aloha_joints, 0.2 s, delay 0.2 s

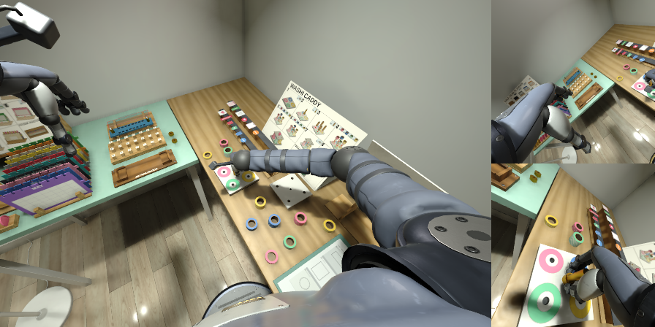R joints 53 31 -85 80 22 -58 79, 598 -155 42, 0 0 -100, 99 -15 0, 15, tips 13 29 124, 24 60 126, 6 58 125, -10 41 57, -21 41 52. L joints 104 50 -72 122 78 -98 69, 474 173 496, 0 0 -100, -100 0 0, 96, tips 15 12 123, 21 -106 124, 4 -106 125, -13 -107 122, -28 -104 102. Torso joints 843. Base. Head -20 52. Camera 120 -26 728, 58 -21 -79, -34 -94 0
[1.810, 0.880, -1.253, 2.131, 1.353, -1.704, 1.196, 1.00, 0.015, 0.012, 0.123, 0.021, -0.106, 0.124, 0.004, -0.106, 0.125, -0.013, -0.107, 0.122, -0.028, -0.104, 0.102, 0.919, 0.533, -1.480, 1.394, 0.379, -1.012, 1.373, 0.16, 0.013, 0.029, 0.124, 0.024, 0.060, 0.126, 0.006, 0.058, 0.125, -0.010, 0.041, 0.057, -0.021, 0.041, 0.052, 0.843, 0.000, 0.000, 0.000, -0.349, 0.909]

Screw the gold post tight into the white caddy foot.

[1.808, 0.878, -1.254, 2.127, 1.351, -1.702, 1.194, 1.00, 0.015, 0.012, 0.123, 0.021, -0.106, 0.124, 0.004, -0.106, 0.125, -0.013, -0.107, 0.122, -0.028, -0.104, 0.102, 0.887, 0.246, -1.320, 1.099, 0.340, -1.553, 1.950, 0.01, 0.018, 0.050, 0.117, 0.022, 0.048, 0.122, 0.006, 0.050, 0.121, -0.010, 0.042, 0.056, -0.022, 0.042, 0.050, 0.843, 0.000, 0.000, 0.000, -0.347, 0.908]
